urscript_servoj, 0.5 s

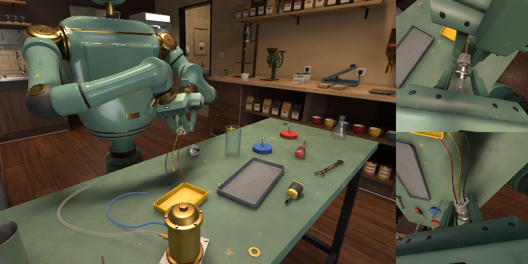R joints 64 18 -65 98 -143 101 96, 443 26 148, 1 40 -92, -83 -50 -23, 31. L joints 38 28 -45 124 75 -104 -147, 427 54 145, 35 -44 -83, -87 -49 -11, 42. Torso joints 388. Base. Camera 995 -403 392, -69 64 -34, 68 74 0
servoj([1.1085, 0.3078, -1.1367, 1.7108, -2.4886, 1.7638, 1.6682]) # right
rq_move(182) # right
servoj([0.6579, 0.4910, -0.7934, 2.1646, 1.3105, -1.8175, -2.5644]) # left
rq_move(158) # left
set_torso([0.388])
set_base([0.000, 0.000, 0.0000])

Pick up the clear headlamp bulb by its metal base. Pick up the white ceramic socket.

servoj([1.0914, 0.3012, -1.1275, 1.7209, -2.4954, 1.7548, 1.7141]) # right
rq_move(255) # right
servoj([0.6571, 0.4835, -0.7919, 2.1579, 1.3064, -1.8037, -2.5737]) # left
rq_move(181) # left
